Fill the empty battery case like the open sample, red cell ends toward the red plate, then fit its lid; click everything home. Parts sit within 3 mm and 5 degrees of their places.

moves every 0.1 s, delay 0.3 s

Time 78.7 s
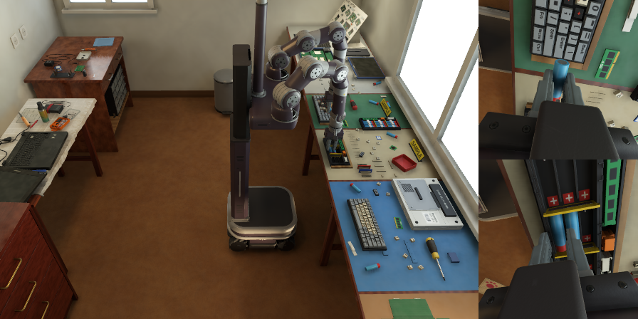C541 R634851672500600500600500503024e618726666 L642837742500600500600500503017e627711741

R531489447500535501500 L501499444
R533496444500537500500 L502499437
R533499444500537500500 L502499436
R534500444499537500500 L501499436500500500500
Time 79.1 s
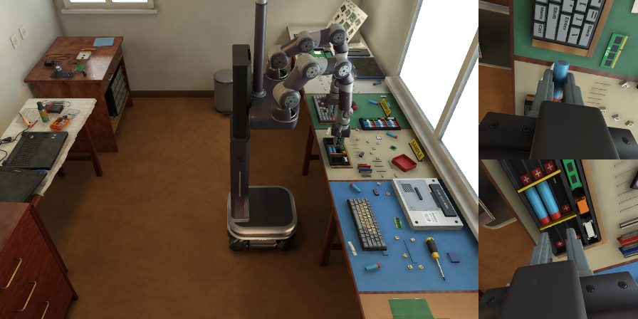C541 R641839660500600500597500475024e619715655 L643837732500600500600500503017e628711732

R533499445499537500500 L501499436
R533499445499537500500 L501501436
R533499445499537500500 L501508439
R532500447499536499500 L501519445
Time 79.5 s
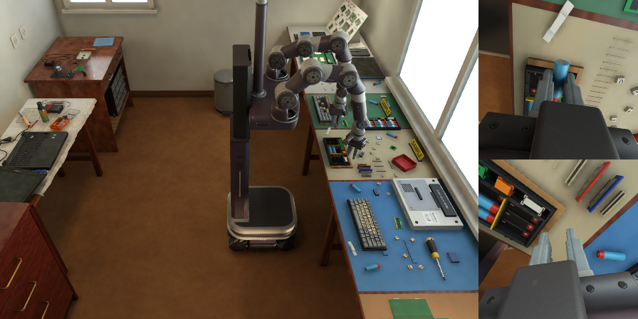C541 R656838636500600501571501429024e625718638 L644837705500600501600500503017e625712711

R528500455499531499500 L501525458
R520500467499522500500 L500525477
R511499481499514500500 L499518492
R504498493
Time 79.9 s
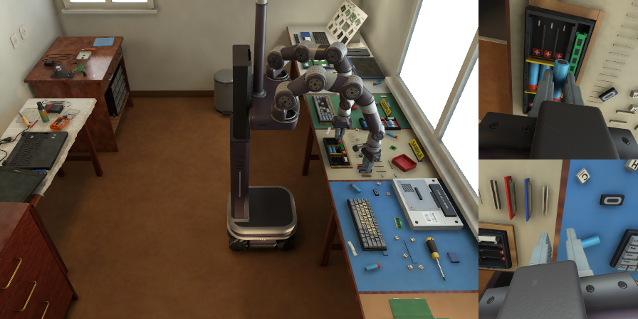C541 R669838613500600501526501403024e628725624 L645841680500600501600500503017e621720694

L499501501
R499499500
hold
hold
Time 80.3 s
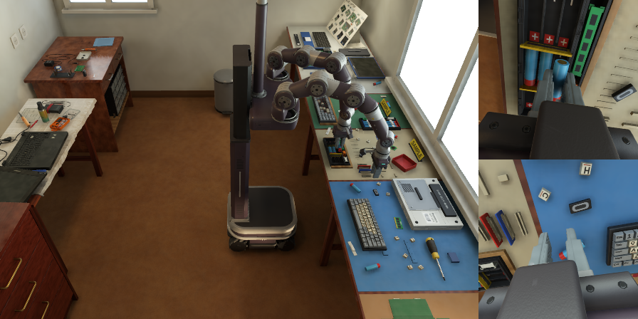C541 R675838604500600500503500400024e630729619 L645849673500600500600500503017e621728690

hold
R499499502 L499499502
hold
R499498502
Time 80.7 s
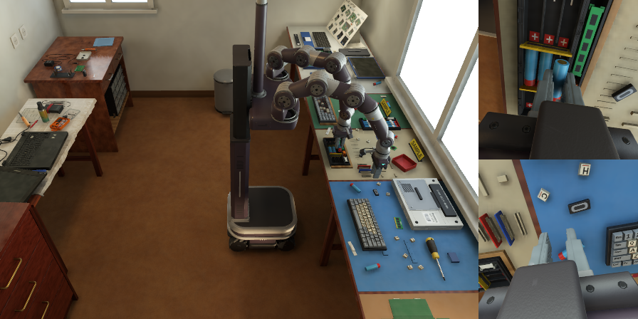C541 R675838603500600500503500400024e630730619 L645849673500600500600500503017e621728690

hold
hold
L500499501
L500501501
L500503501500501500500
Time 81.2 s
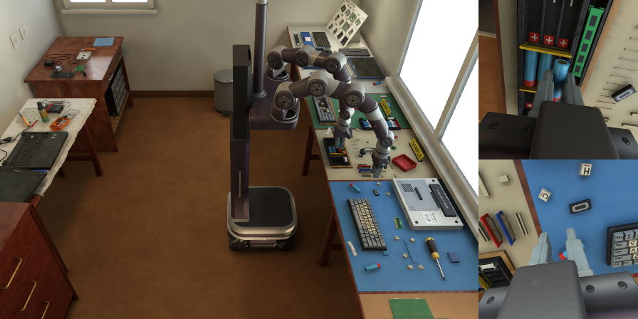C541 R675838604500600500503500400024e630729619 L645849674500600500600500503017e621728690

L499504501
L499505500
R499499501 L499505500
L499505501
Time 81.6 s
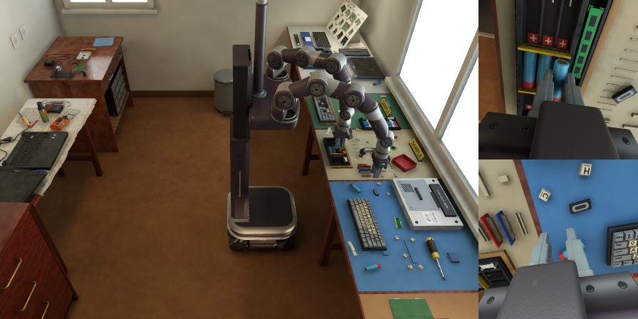C541 R675838604500600500503500400024e630729619 L645850674500600500600500503017e621729690

L499504501500500500510
L499502501500500500507
hold
hold
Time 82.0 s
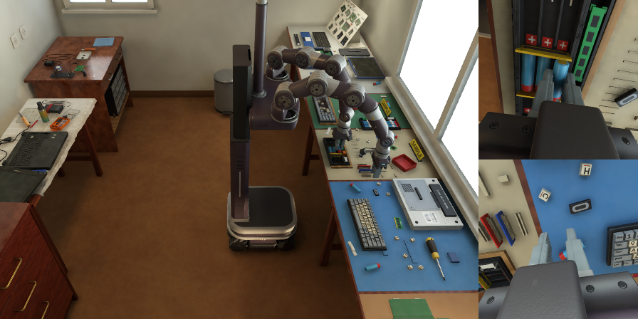C541 R675838604500600500503500400024e630729619 L645853674500600500600500502017e621731690

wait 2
R499499509 L499489501500500500540
R498499519 L499478504500502500540
R497499533 L499468518499509500540
R497500545 L498464536499519500516
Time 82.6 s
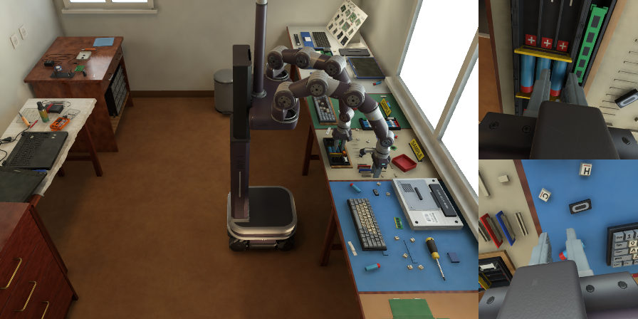C541 R675838604500600500503500400024e630729619 L645853674500600500600500502024e621732689

R496502551 L498473552500528500500
R497505550 L497486563500533500500
R497508537 L496495567500536501500
R498509521 L497498567501537501500
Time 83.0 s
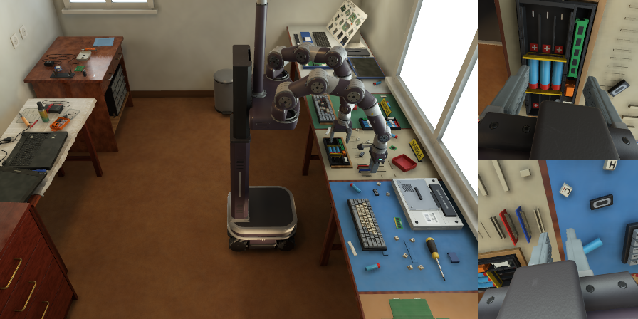C541 R675839616500600500503500400024e630728627 L645841681500600500599500489079e621719695

R499506508 L497500567501537500500
R499501503 L496500567500537500500
L496499567500536500500
L496500568500536500500
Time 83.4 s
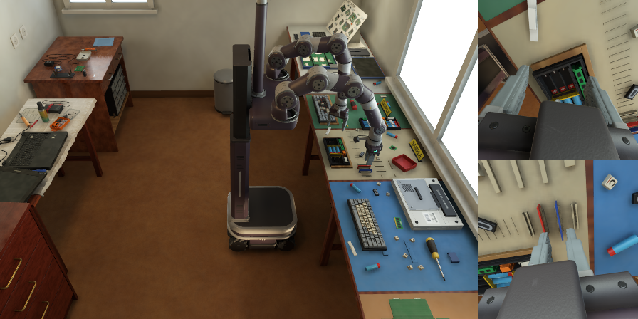C541 R674842632500600499503499400024e631729636 L644838708500600499581500442079e626713713

R499499500 L497500566501536500500
L497500562501534500500
L497500548501526500500
L498500532500517500500
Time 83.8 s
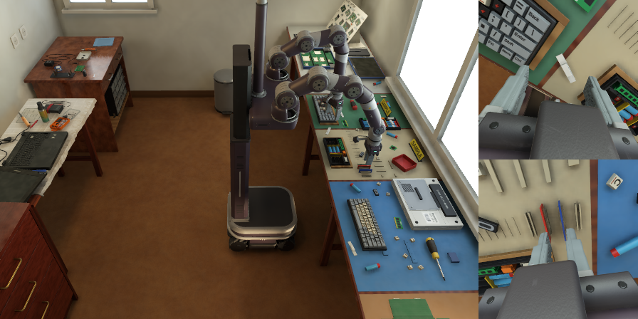C541 R674842633500600500503500400024e631729636 L643838736500600499541499409079e628712736

L499499516501509500500
hold
hold
L499500500500500500500
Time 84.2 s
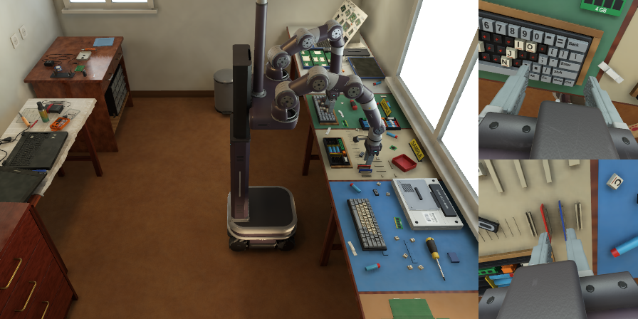C541 R674842633500600500503500400024e631730636 L642838756500600499504499400079e625713752

hold
hold
hold
hold
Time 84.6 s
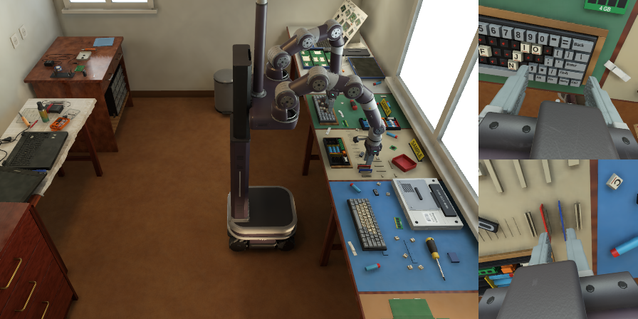C541 R674842633500600500503500400024e631730636 L642838757500600500501500400079e625713753

R499499499 L499499499
hold
R499499499 L499499499
hold
hold
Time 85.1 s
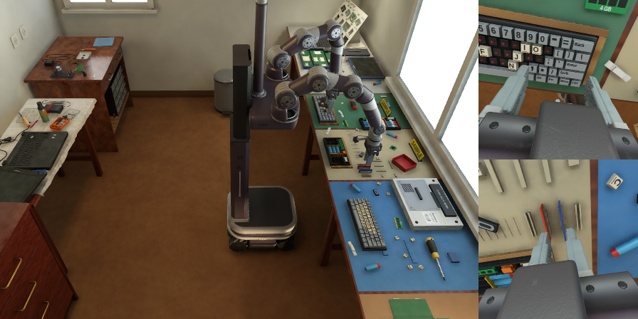C541 R674842633500600500503500400024e631730636 L642838757500600500501500400079e625713753

hold
R499504497
R499509494500501500500
R499515495
R499519497
R499518499
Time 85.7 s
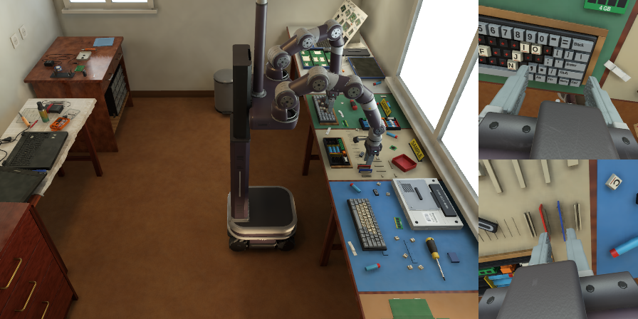C541 R674843632500600500503500400024e631730636 L642838757500600500501500400079e625713753

R499513500
R499506500
hold
hold
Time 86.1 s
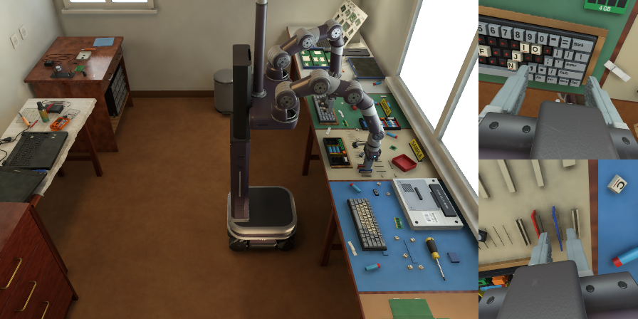C541 R674850631500600500502500400024e633737635 L642838757500600500501500400079e625713753

R499503500
R500506500
R500505500
R499501499500500500476
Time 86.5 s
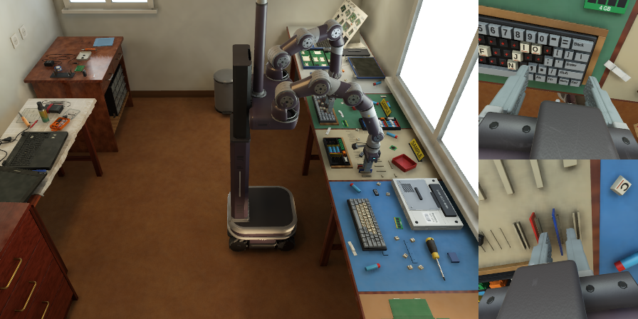C541 R674852631500600500502500400024e633738635 L642838757500600500501500400079e625713753

R499499499
R499499500
hold
R499498500
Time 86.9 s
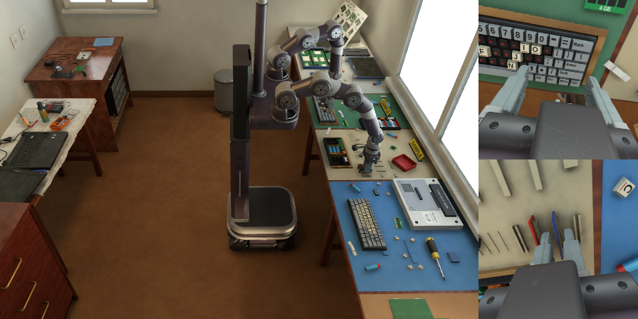C541 R674854631500600500502500400004e633740635 L642838757500600500501500400079e625713753

R499491500
R499480500
R497464503
R494454509
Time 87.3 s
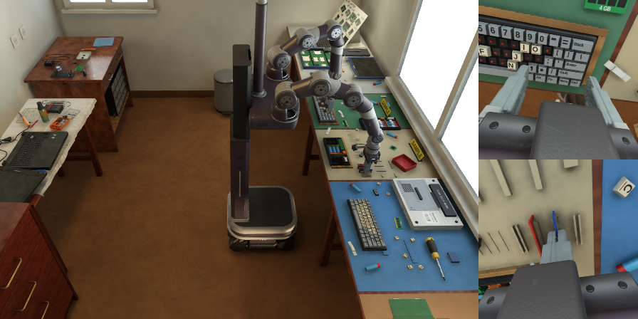C541 R674854631500600500502500400002e633740635 L642838757500600500501500400079e625713753

R486458525
R477470541
R471484550
R470493554
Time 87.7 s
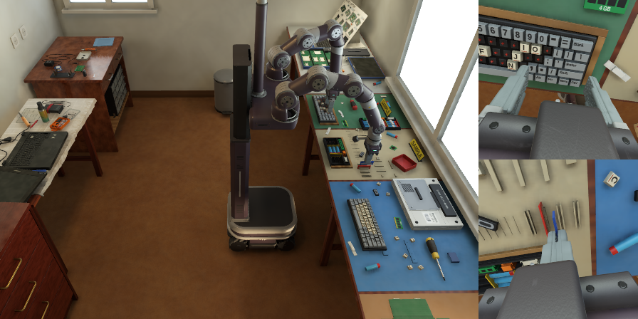C541 R673839633501600500502500400002e631728636 L642838757500600500501500400079e625713753

R469499555
R469500555
R469500555
R469500555
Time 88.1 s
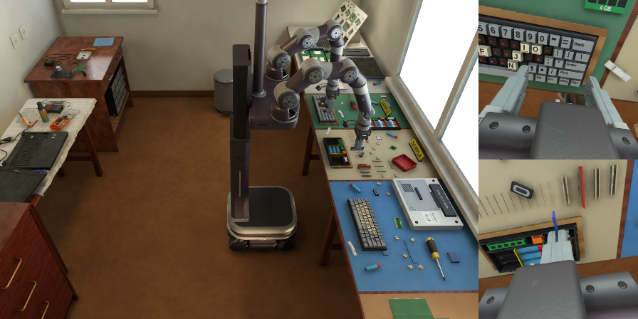C541 R662833654501600499502499400002e625717648 L642838757500600500501500400079e625713753

R469502555
R469506553
R472516548
R476524541
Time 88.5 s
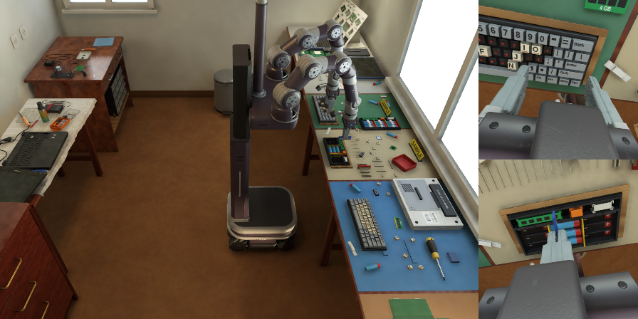C541 R650833678501600499502499400002e619715664 L642838757500600500501500400079e625713753

R485524525
R493519511
R497512502
R498506500
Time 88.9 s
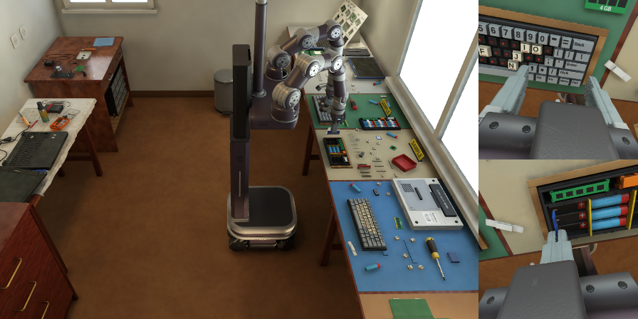C541 R640840697500600499502499400002e613720678 L642838757500600500501500400079e625713753

hold
hold
hold
hold
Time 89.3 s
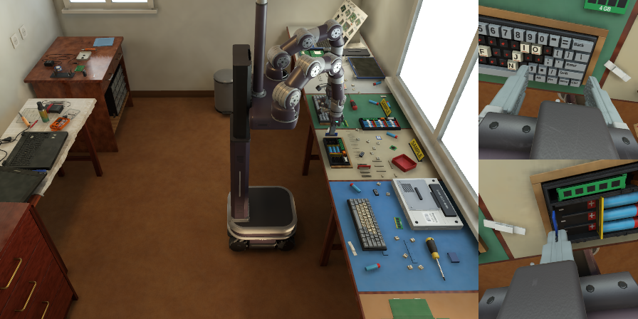C541 R639845698500600500502500400002e613725681 L642838757500600500501500400079e625713753

R499500499
R499502499
R499504499500499500500
R500505499
R500505499
R499505499
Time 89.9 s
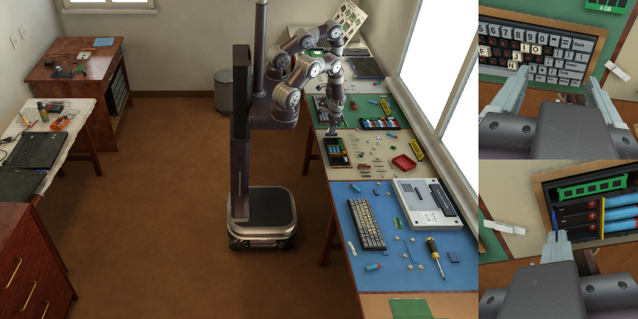C541 R639845698500600500503500400002e613725681 L642838757500600500501500400079e625713753

R499504499
R499503499
R499502499
R499502499
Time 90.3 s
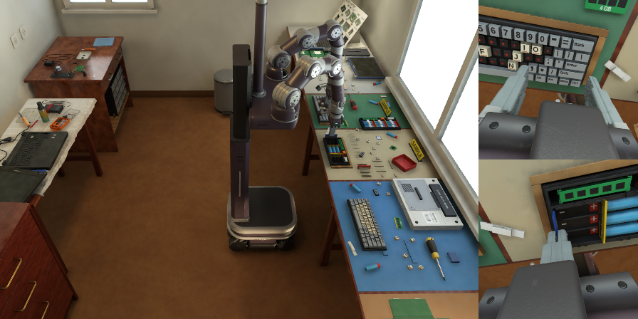C541 R639848698500600500503500400002e614728681 L642838757500600500501500400079e625713753

R499503499
R499504499
R499505499
R499505499
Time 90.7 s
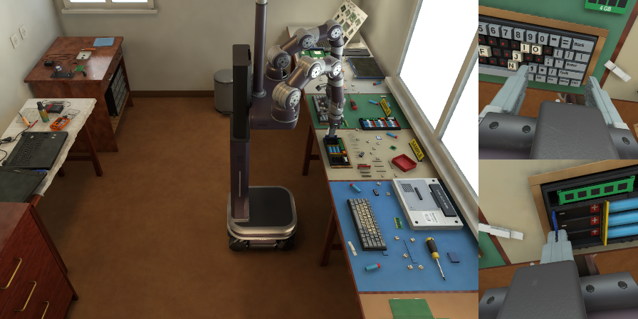C541 R639849698500600500503500400002e614729681 L642838757500600500501500400079e625713753

R499505499
R499505500
R499504500501500500511
hold
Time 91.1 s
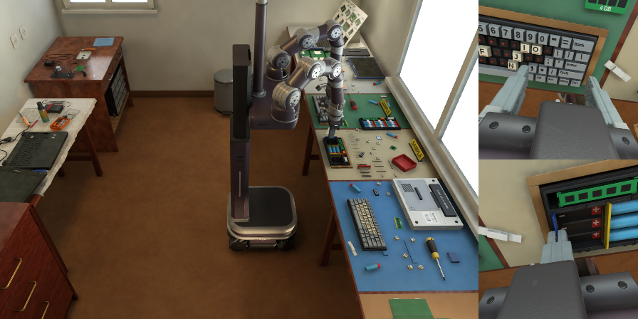C541 R639852698500600500503500400002e614731682 L642838757500600500501500400079e625713753

hold
hold
hold
hold
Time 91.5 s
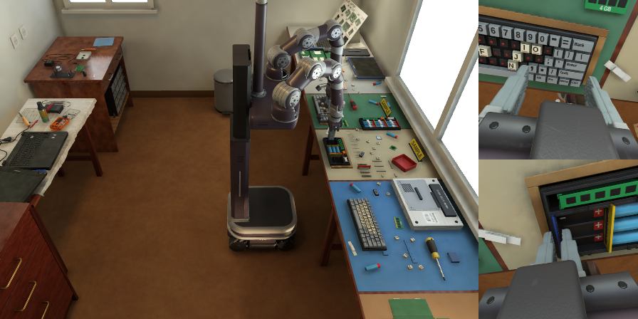C541 R639854698500600500503500400013e615733682 L642838757500600500501500400079e625713753

R500492499500500499518 L508498499
R500483498500501499500 L518499499
R505472492500506500500 L534499499
R512466484500513501500 L547499499
R522470473500523501500 L555499498
R530480464500531500500 L553500498
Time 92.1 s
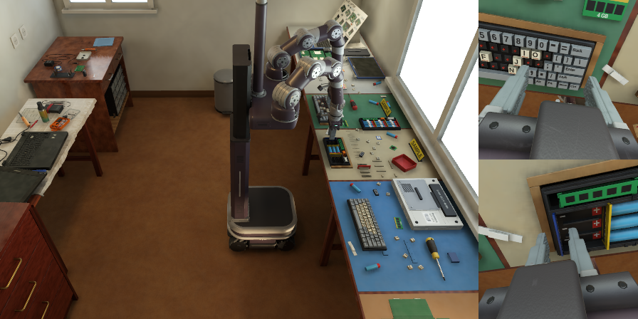C541 R639850698501600500503500400031e614730681 L646838757500600500501500400079e626714752

R533490460499534500500 L541499498
R531496462499532500500 L526499499
R522499471499524500500 L512499500
R513499481500515500500
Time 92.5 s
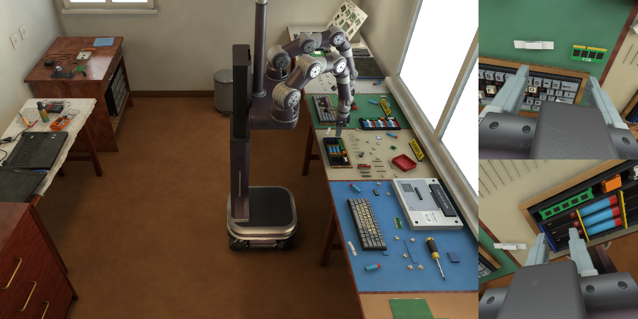C541 R648839688500600501473501404031e617720672 L667838757499600500501500400079e630722749

R506499491500508500500
R502500496
hold
hold
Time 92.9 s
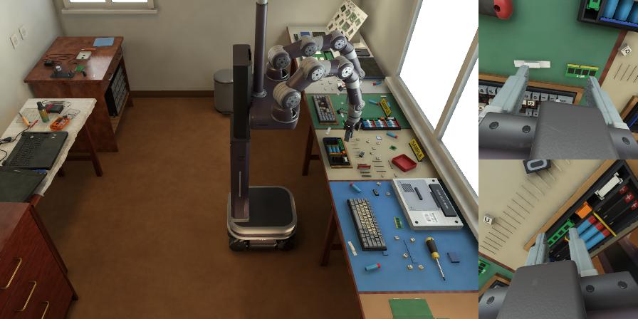C541 R658838676500600500441500419031e623721664 L674838757499600500501500400079e632726749

hold
L499498499 B505502500
B514506500
B525511500
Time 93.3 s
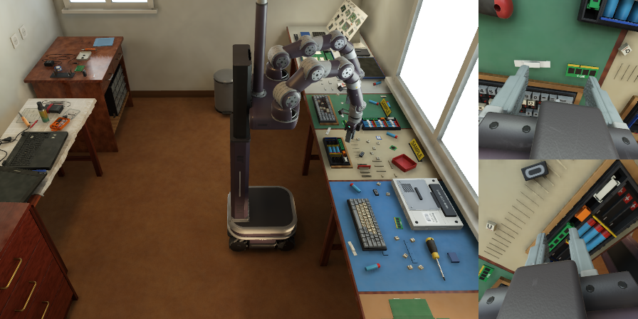C541 R658838675500600500439500421031e623721663 L674838757500600500501500400079e632726749

B534516500
B543519500
L501501501 B549522500
B555524500
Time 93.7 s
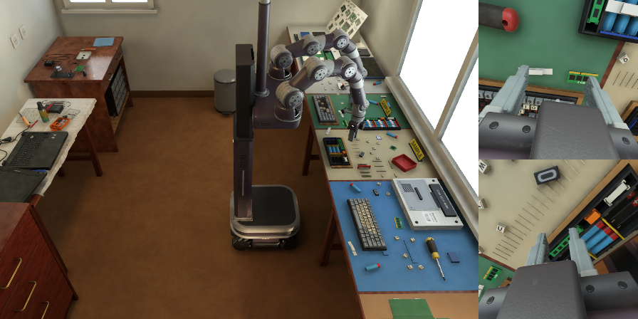C541 R665838678500600500439500421031e628722666 L680837760500600500501500400079e637726751

B559526500
B561527500
R499499500 B561528500
B560527500
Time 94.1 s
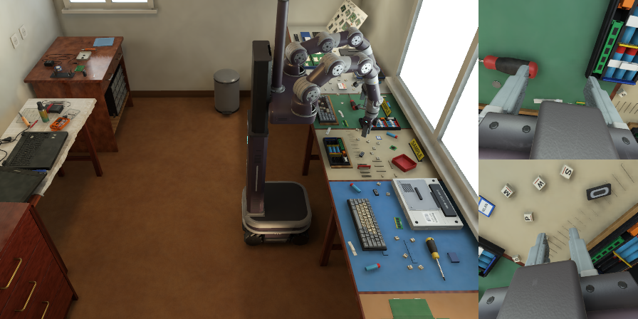C541 R686838689500600500439500421031e648722676 L702838771500600500501500400079e657726761

B556525500
B552523499
B545520499
B537517500
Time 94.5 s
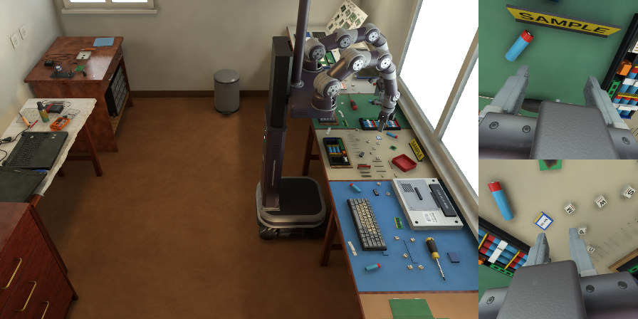C541 R712838701500600500439500421031e673721688 L728838783500600500501500400079e682726773

B528513500
R498498499500500499500 B519508500
hold
hold
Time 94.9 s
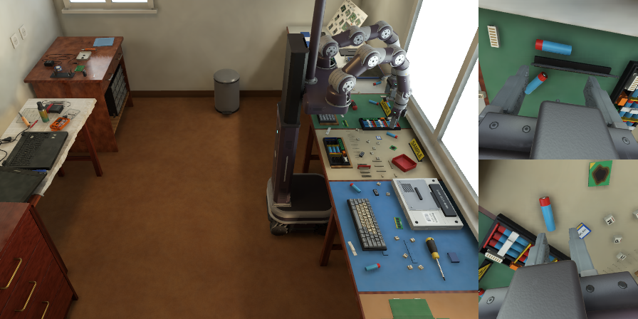C541 R730838710499600500439500421031e692721697 L746838792499600500501500400079e701725782

hold
hold
hold
hold
